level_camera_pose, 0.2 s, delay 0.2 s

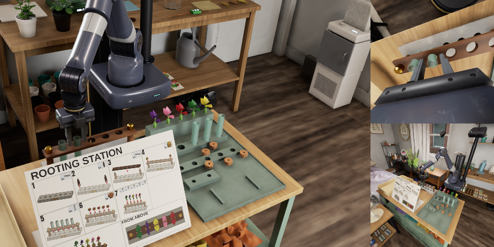R -280 907 1153, -1 100 1, 85 0 53, 39. Base. Camera 1019, 5 58 82, 100 -8 0
R430727538499600501585500553039 B500500500

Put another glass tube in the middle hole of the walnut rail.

R430724538498600501585501553039
